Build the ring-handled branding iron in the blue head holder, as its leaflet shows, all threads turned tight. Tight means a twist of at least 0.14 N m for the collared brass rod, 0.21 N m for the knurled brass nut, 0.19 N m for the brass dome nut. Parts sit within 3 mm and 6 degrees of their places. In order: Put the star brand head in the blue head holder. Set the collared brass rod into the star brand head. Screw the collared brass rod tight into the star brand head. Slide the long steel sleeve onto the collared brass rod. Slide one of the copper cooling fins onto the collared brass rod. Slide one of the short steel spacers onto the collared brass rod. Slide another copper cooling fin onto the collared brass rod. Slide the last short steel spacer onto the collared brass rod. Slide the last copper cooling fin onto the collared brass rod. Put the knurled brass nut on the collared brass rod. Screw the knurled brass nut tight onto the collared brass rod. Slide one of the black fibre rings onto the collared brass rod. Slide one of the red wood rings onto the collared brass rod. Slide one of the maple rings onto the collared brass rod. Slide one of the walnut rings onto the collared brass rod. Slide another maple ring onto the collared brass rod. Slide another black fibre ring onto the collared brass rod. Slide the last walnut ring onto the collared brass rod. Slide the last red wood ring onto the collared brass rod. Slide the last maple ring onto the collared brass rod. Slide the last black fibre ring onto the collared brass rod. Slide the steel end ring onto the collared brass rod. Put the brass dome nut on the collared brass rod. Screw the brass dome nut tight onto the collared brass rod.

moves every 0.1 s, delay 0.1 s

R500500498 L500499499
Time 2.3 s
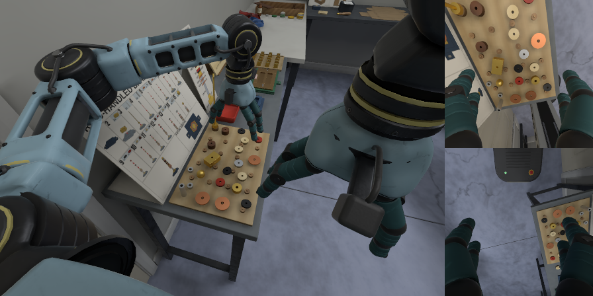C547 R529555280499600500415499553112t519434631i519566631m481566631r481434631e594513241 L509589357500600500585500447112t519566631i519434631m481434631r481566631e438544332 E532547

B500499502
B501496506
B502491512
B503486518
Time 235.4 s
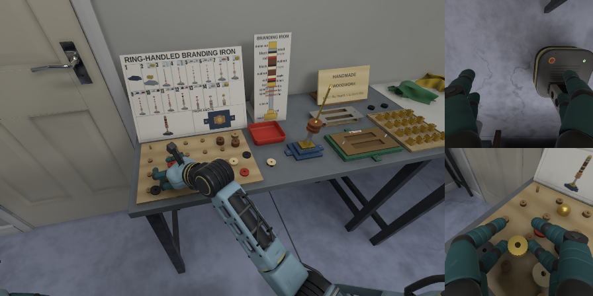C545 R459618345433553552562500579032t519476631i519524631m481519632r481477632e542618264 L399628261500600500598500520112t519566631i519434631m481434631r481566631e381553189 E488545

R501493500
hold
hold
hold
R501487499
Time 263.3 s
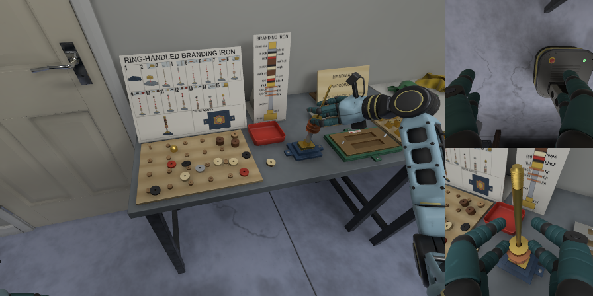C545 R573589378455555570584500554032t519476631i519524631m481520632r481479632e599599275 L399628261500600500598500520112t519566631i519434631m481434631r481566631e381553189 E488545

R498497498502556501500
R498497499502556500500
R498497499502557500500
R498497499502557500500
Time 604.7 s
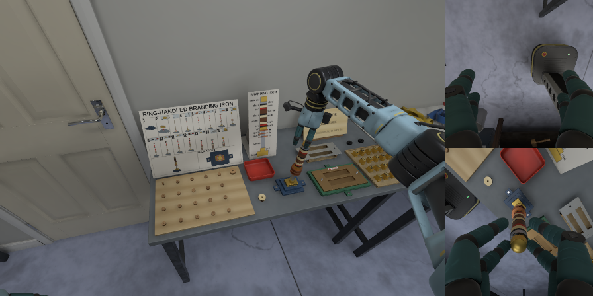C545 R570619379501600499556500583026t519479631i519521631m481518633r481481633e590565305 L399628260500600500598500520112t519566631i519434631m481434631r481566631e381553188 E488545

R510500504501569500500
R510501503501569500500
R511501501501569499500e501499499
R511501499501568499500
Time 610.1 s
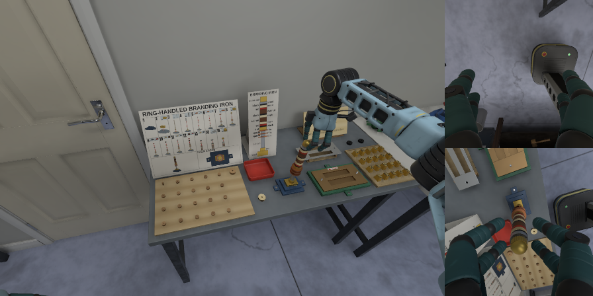C545 R578619376500600500491500400036t519474631i519526631m481526631r481474631e596563301 L399628260500600500598500520112t519566631i519434631m481434631r481566631e381553188 E488545

R500499499
hold
hold
R500499499
hold
R500498499
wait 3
Rt500505500i500495500m500492500r500508500
hold
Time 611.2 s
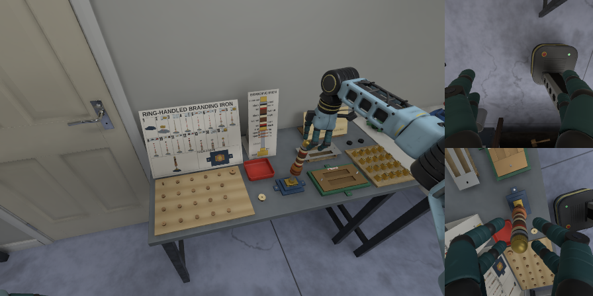C545 R578619376500600500491500400036t519474631i519526631m481526631r481474631e596562301 L399628260500600500598500520112t519566631i519434631m481434631r481566631e381553188 E488545

Rm500492500r500508500
Rm500492500r500508500
Rr500508499
Rm500492500r500509499
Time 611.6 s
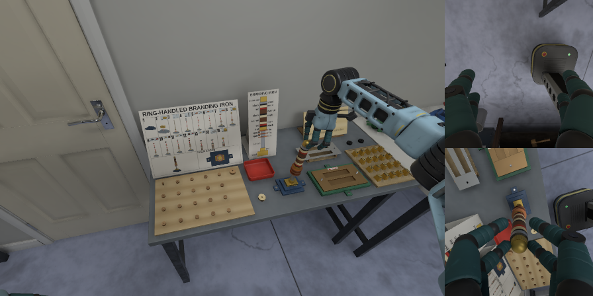C545 R578618376500600500491500400026t519479631i519521631m481520632r481481632e596562301 L399628260500600500598500520112t519566631i519434631m481434631r481566631e381553188 E488545

R500500499m500491499r500510498
hold
Rm500490498
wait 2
R500501497500511499500
R499501495500525499500
R498501492500542500500
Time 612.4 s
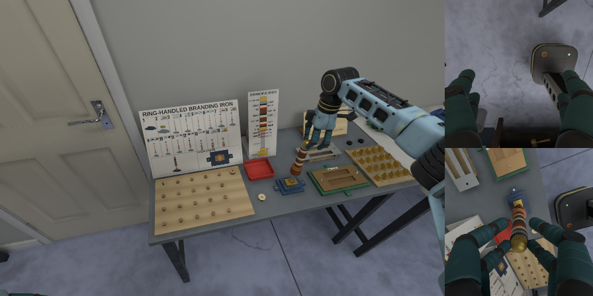C545 R578618376500600500488500401026t519479631i519521631m481519633r481482633e596562302 L399628260500600500598500520112t519566631i519434631m481434631r481566631e381553188 E488545

R497501491500554500500e506499496
R495501491500562500500
R493500491500566500500
R492500492500567500500
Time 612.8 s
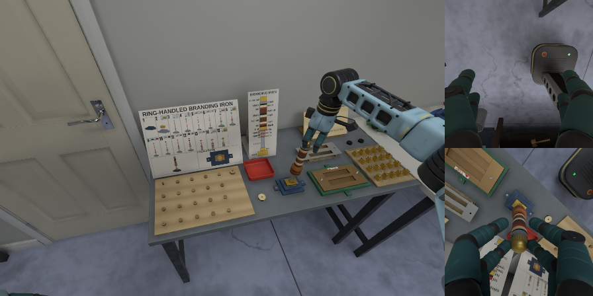C545 R577618373500600500430501429026t519479631i519521631m481519633r481482633e598562300 L399628260500600500598500520112t519566631i519434631m481434631r481566631e381553188 E488545

R491500494500568500500
R490500496500568500500
R489500498500568500500
R489500501500568500500e493500505
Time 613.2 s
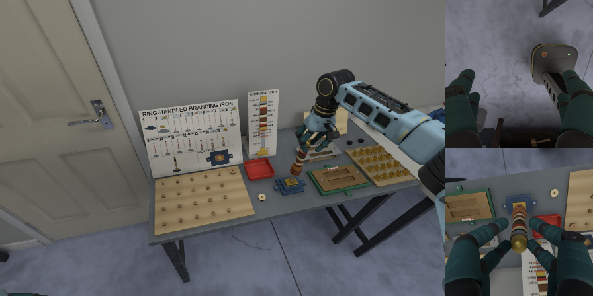C545 R574618372501600500400501500026t519479631i519521631m481519633r481482633e599564299 L399628260500600500598500520112t519566631i519434631m481434631r481566631e381553188 E488545

R490500503500568500500
R491500505500567500500
R492500506501567500500
R494500507501567500500
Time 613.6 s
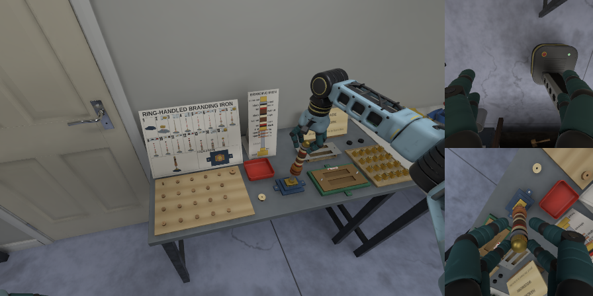C545 R571618373501600499424501565026t519479631i519521631m481519633r481482633e596564301 L399628260500600500598500520112t519566631i519434631m481434631r481566631e381553188 E488545

R496500508501568500500
R498500509501568500500e489500507
R500500510501568500500e488499508
R502500510501567500500e489499506
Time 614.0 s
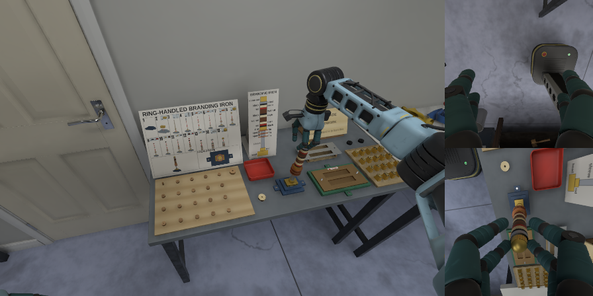C545 R569619376501600499493501600026t519479631i519521631m481519634r481482633e592565303 L399628260500600500598500520112t519566631i519434631m481434631r481566631e381553188 E488545

R504500509501567500500e489500507
R506500507501567500500
R508500506501568500500
R509500505501568500500
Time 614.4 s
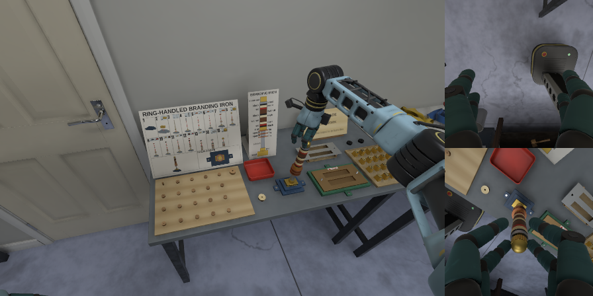C545 R570619380500600499573500568026t519479631i519521631m481519634r481482633e589565305 L399628260500600500598500520112t519566631i519434631m481434631r481566631e381553188 E488545

R510500503501568499500
R510500501501567499500
R510500499501567499500e502500499
R510500497501565500500e505500498
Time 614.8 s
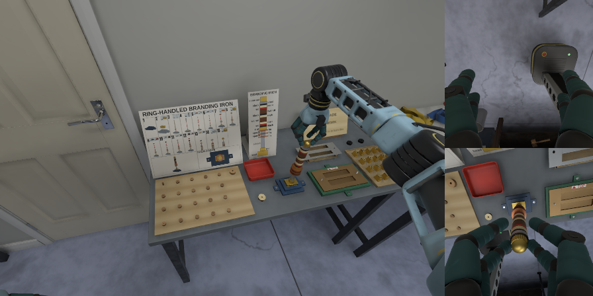C545 R573619381500600500600500505026t519479631i519521631m481519634r481482633e588566306 L399628260500600500598500520112t519566631i519434631m481434631r481566631e381553188 E488545

R510500496500562500500e505500497
R508500495500551500500
R505500495500538500500
R503500496500523500500
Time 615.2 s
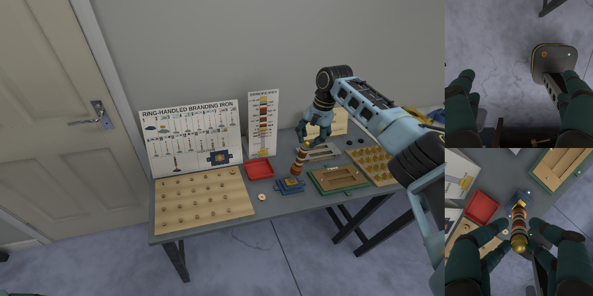C545 R576619380500600500578500438026t519479631i519521631m481519634r481482633e590566305 L399628260500600500598500520112t519566631i519434631m481434631r481566631e381553188 E488545

hold
hold
hold
hold
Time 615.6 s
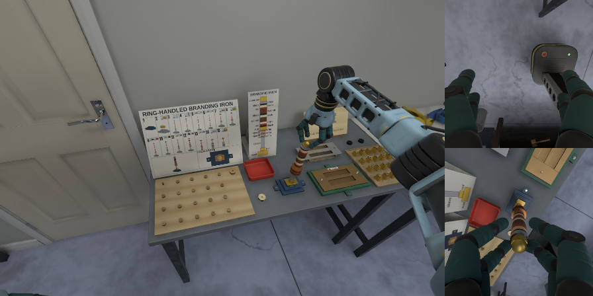C545 R577619379500600499564500423026t519479631i519521631m481519634r481482633e591566304 L399628260500600500598500520112t519566631i519434631m481434631r481566631e381553188 E488545

Rm500493498r500507498
R500500499500499500500m500498499r500502499
R500500500500498500500t500499500i500501500m500501500r500499500
R500500500500496500500t500496500i500504500m500503500r500497500
R499499501501487500500t500494500i500506500m500505500r500495500
R497499501501475500500t500496500i500504500m500510498r500491499
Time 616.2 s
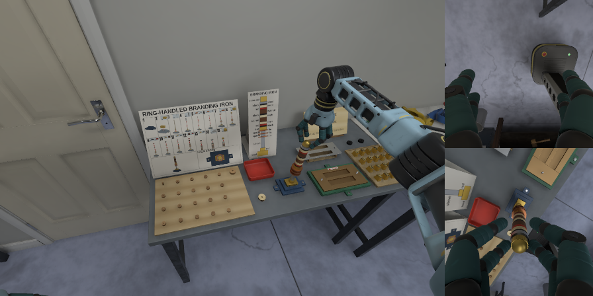C545 R577619380500600499567500425030t519477631i519523631m481522634r481480633e590566304 L399628260500600500598500520112t519566631i519434631m481434631r481566631e381553188 E488545

R495499502500459500500t500499500m500506498r500494499
R493499503500447500500m500502498r500497499
R491499502500439500500r500500499
R489499501500435500500m500498499
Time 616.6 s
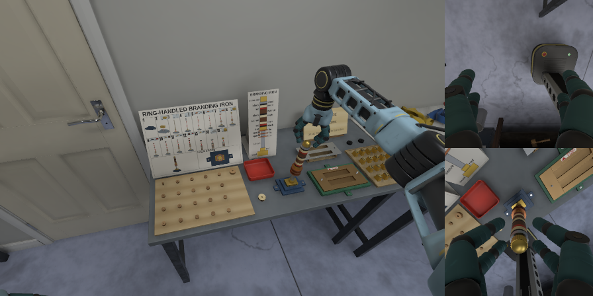C545 R575619381500600500594500465035t519474631i519526631m481527632r481474632e589566305 L399628260500600500598500520112t519566631i519434631m481434631r481566631e381553188 E488545

R490500498500433500500e498496502
R490500496500433500500
R491499494500433501500
R492499492500433501500
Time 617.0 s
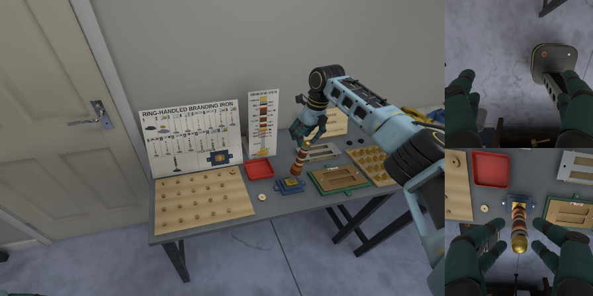C545 R571619380501600500591499542035t519474631i519526631m481526631r481474631e588565306 L399628260500600500598500520112t519566631i519434631m481434631r481566631e381553188 E488545

R494500491499433501500
R495500490499433500500
R497500489499433500500e508497496
R499499488500433500500
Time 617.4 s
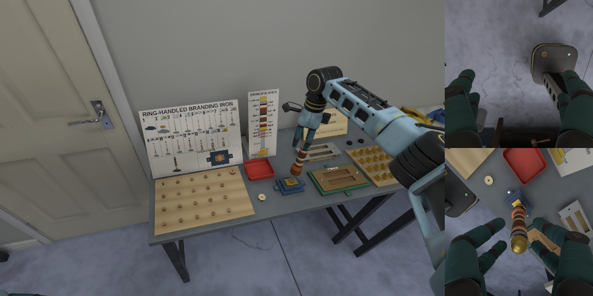C545 R569619378501600500534500594035t519474631i519526631m481526631r481474631e590565305 L399628260500600500598500520112t519566631i519434631m481434631r481566631e381553188 E488545

R501499488500433501500
R503499488499433501500
R505500489499433500500
R506500491499433500500
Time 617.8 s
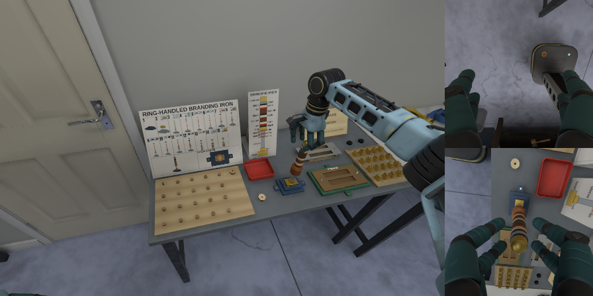C545 R569619374500600500457500590035t519474631i519526631m481526631r481474631e594565302 L399628260500600500598500520112t519566631i519434631m481434631r481566631e381553188 E488545

R508500492499433500500
R509499494499433500500e506495497
R510499495499432500500
R511499497500432500500
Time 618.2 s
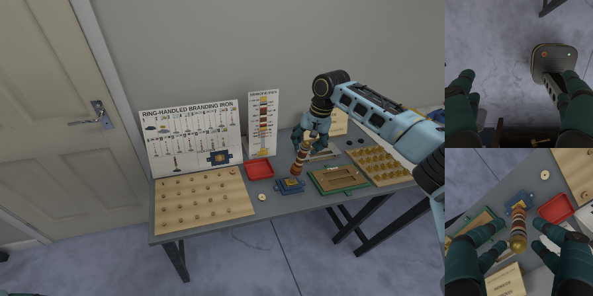C545 R572619372501600500406501533035t519474631i519526631m481526631r481474631e597564300 L399628260500600500598500520112t519566631i519434631m481434631r481566631e381553188 E488545

R511500499500433501500
R511500501500433500500
R510500504499433500500
R509499506500433500500
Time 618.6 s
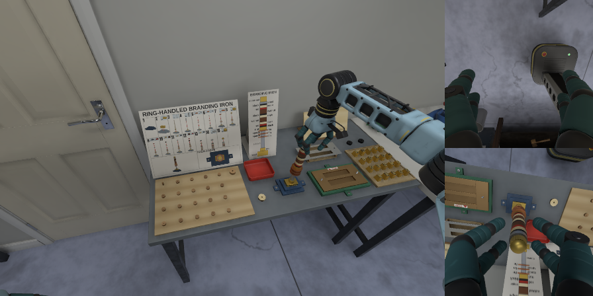C545 R576619372500600500410500456035t519474631i519526631m481526631r481474631e599563299 L399628260500600500598500520112t519566631i519434631m481434631r481566631e381553188 E488545

R507499507500435500500e494496506
R505499507500439500500e494494505
R503499506500449500500e493497505
R502499504500462500500e494499504
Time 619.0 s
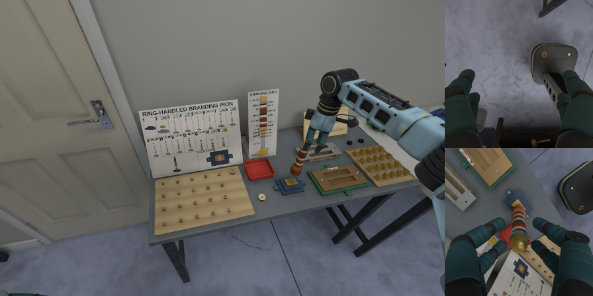C545 R578619374500600499457499410035t519474631i519526631m481526631r481474631e597562301 L399628260500600500598500520112t519566631i519434631m481434631r481566631e381553188 E488545

R501499502501477500500
hold
hold
hold
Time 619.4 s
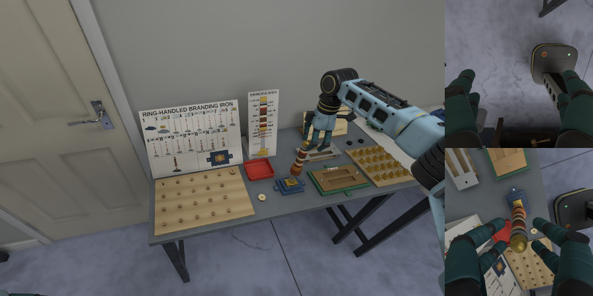C545 R578619376500600500491500400035t519474631i519526631m481526631r481474631e596562301 L399628260500600500598500520112t519566631i519434631m481434631r481566631e381553188 E488545

hold
Rt500504500i500495500m500492500r500508500
hold
Rm500492500r500508500
Rm500492500r500509500
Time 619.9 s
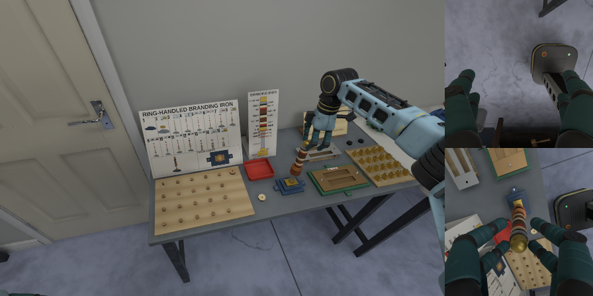C545 R578619376500600500491500400028t519478631i519522631m481520631r481480631e596562301 L399628260500600500598500520112t519566631i519434631m481434631r481566631e381553188 E488545

Rt500501500m500492500r500509499
Rm500491500r500510499
R501500499m500490498r500510498
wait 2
R500500498500511500500
R500500496500525500500
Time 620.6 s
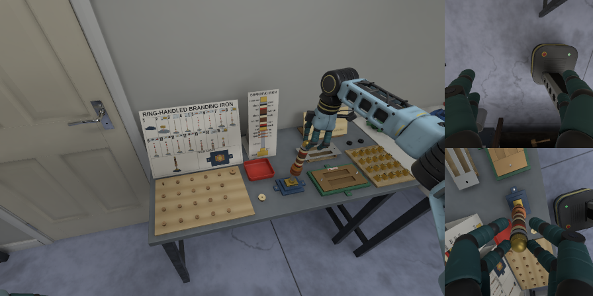C545 R578619376500600500491500400026t519479631i519521631m481519633r481481633e596562301 L399628260500600500598500520112t519566631i519434631m481434631r481566631e381553188 E488545

R498501493500542500500
R497501491500554500500
R495501491500562500500
R494500492500566500500e503500499
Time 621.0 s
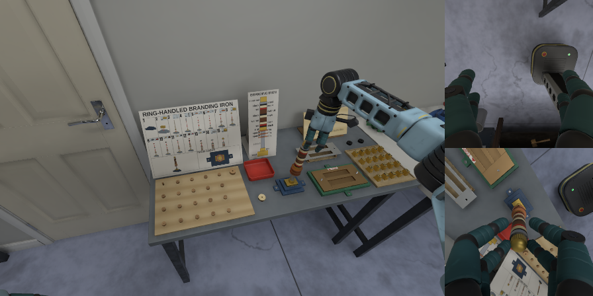C545 R577619374500600500453500412026t519479631i519521631m481519633r481481633e598563300 L399628260500600500598500520112t519566631i519434631m481434631r481566631e381553189 E488545

R492501494500567500500
R491500495500568500500
R491501497500568500500
R491501499499568500500
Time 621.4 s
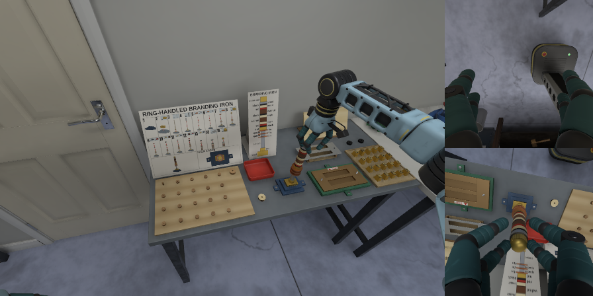C545 R575619373500600501408501461026t519479631i519521631m481519633r481481633e599563299 L399628260500600500598500520112t519566631i519434631m481434631r481566631e381553189 E488545

R491500501500567500500
R491500503500567500500e492501505
R492500504500568500500e491501506
R493500506500568501500e490500507
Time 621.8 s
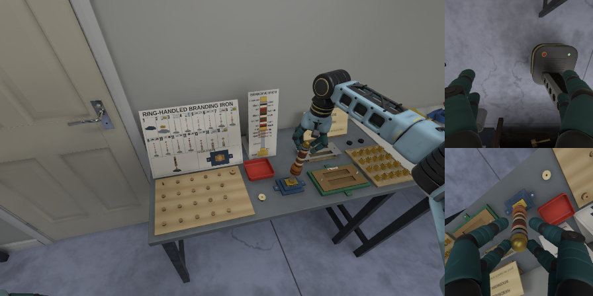C545 R572619373501600500408501539026t519479631i519521631m481519633r481482633e597564301 L399628260500600500598500520112t519566631i519434631m481434631r481566631e381553188 E488545

R494500507501568500500
R496500508501567500500
R498500509501567500500
R501500509501567500500
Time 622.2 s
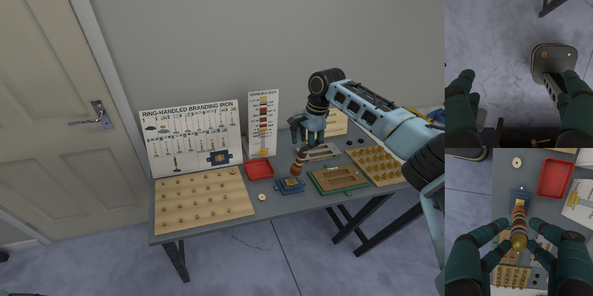C545 R570619375501600500473501596026t519479631i519521631m481519633r481482633e593565303 L399628260500600500598500520112t519566631i519434631m481434631r481566631e381553188 E488545

R502500509501568500500
R504500508501568500500e491500506
R506500507501568500500e493498505
R508500506501567500500
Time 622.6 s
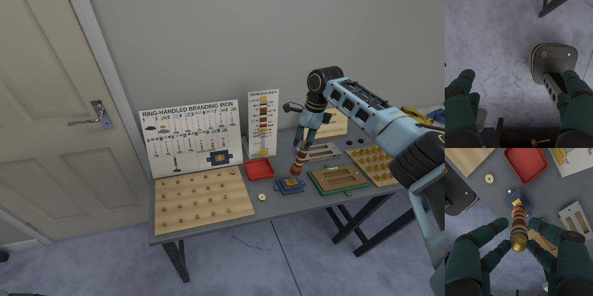C545 R570619379500600499550500587026t519479631i519521631m481519633r481482633e590565305 L399628260500600500598500520112t519566631i519434631m481434631r481566631e381553188 E488545

R509500505501567499500
R510500503501567499500
R510500501501568499500
R511500499501567500500
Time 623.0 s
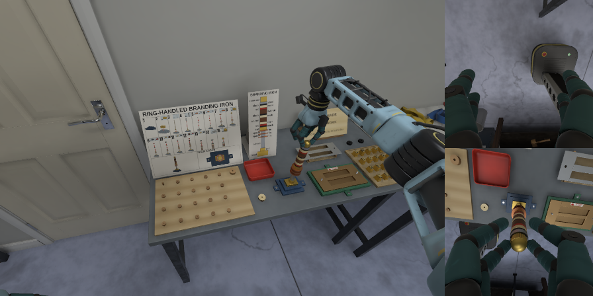C545 R573619381500600500597500525026t519479631i519521631m481519633r481482633e588565306 L399628260500600500598500520112t519566631i519434631m481434631r481566631e381553188 E488545

R510500497501566500500e505502497
R510500495500562500500e506500497
R507500495500551500500
R506500495500538500500
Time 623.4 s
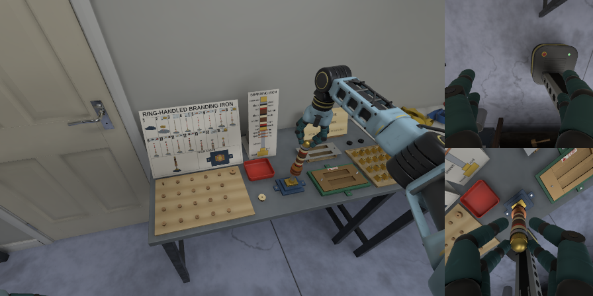C545 R576619380500600500591500458026t519479631i519521631m481519633r481482633e590566305 L399628260500600500598500520112t519566631i519434631m481434631r481566631e381553188 E488545

R503500497500522500500
hold
hold
R501500499500501499500
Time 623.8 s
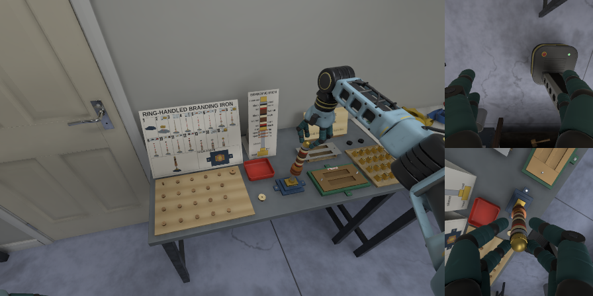C545 R577619379500600500565500424026t519479631i519521631m481519633r481482633e591566304 L399628260500600500598500520112t519566631i519434631m481434631r481566631e381553188 E488545

hold
hold
hold
Rm500495499r500505499
R500500499500499500500m500501500r500501500
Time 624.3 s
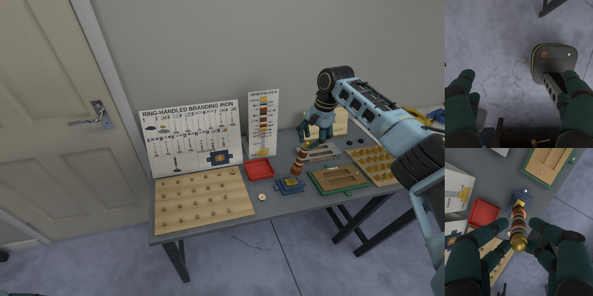C545 R577619379501600500564499423026t519479631i519521631m481519633r481482633e591566304 L399628260500600500598500520112t519566631i519434631m481434631r481566631e381553188 E488545

R500500499500498500500t500498500i500502500m500502500r500498500
R500500500500496500500t500495500i500505500m500504500r500496500
R499500501500487500500t500494500i500506500m500510499r500489499
R497500502500475500500t500497500i500503500m500507498r500492498
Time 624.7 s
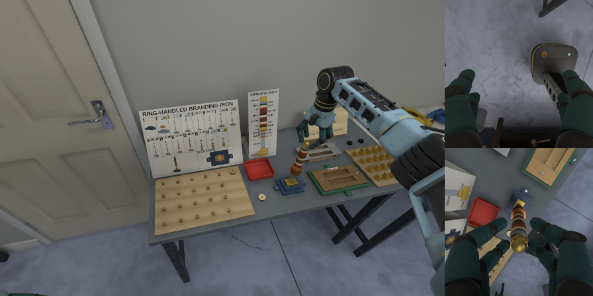C545 R577619379501600500567499426032t519476631i519524631m481522633r481478633e591566304 L399628260500600500598500520112t519566631i519434631m481434631r481566631e381553188 E488545

R495499502500460501500m500503498r500496498
R493499502500447501500r500500499
R491499502500439500500m500499499r500502499
R490500501500435500500m500499500
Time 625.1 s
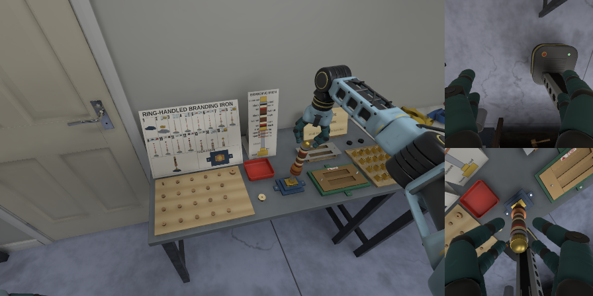C545 R575619380500600499594500465036t519474631i519526631m481527631r481473632e589566305 L399628260500600500598500520112t519566631i519434631m481434631r481566631e381553188 E488545

R490500499500433500500m500499500e497497502
R490500496500433501500e501496501
R491499494500433501500
R492499492500433501500
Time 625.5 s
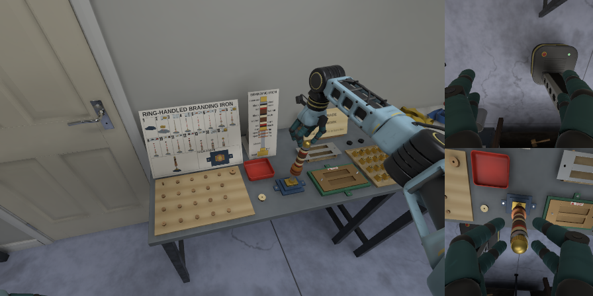C545 R572619380501600500591500542036t519474631i519526631m481526631r481474631e588565306 L399628260500600500598500520112t519566631i519434631m481434631r481566631e381553188 E488545

R493499491500433500500
R495500490499432500500
R497500489499433500500
R499500488499433500500e510497494
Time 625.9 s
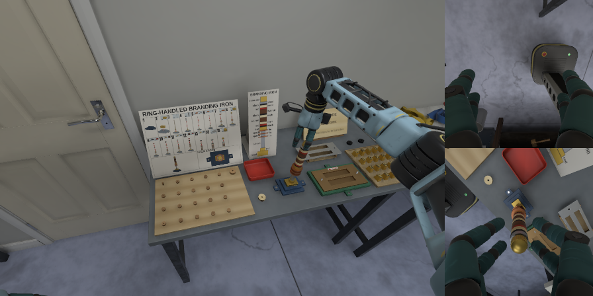C545 R569619378501600500534500594036t519474631i519526631m481526631r481474631e591565304 L399628260500600500598500520112t519566631i519434631m481434631r481566631e381553188 E488545

R501499488499433501500
R503499489499433501500
R505499490499433501500
R506500491500433500500
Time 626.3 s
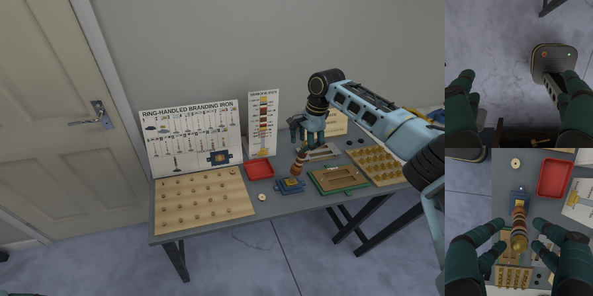C545 R569619374500600500457500590036t519474631i519526631m481526631r481474631e594565302 L399628260500600500598500520112t519566631i519434631m481434631r481566631e381553188 E488545

R508500492500433500500
R510500493500433500500
R511499495499433500500e506495496
R511499497499433500500e504494498
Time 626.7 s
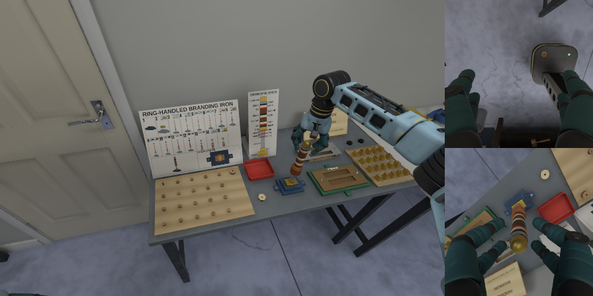C545 R572619372500600500406500533036t519474631i519526631m481526631r481474631e598565300 L399628260500600500598500520112t519566631i519434631m481434631r481566631e381553188 E488545

R511499500499432500500
R511499502499432500500
R510500504500433500500
R508500505500433500500
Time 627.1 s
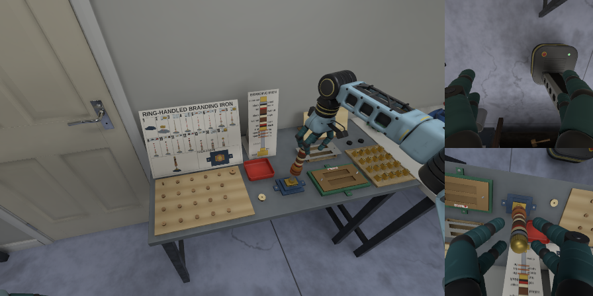C545 R576619372500600499411500455036t519474631i519526631m481526631r481474631e599563299 L399628260500600500598500520112t519566631i519434631m481434631r481566631e381553188 E488545

R507499507500435500500
R505499507500439500500
R503499506500449500500
R502499505501462500500
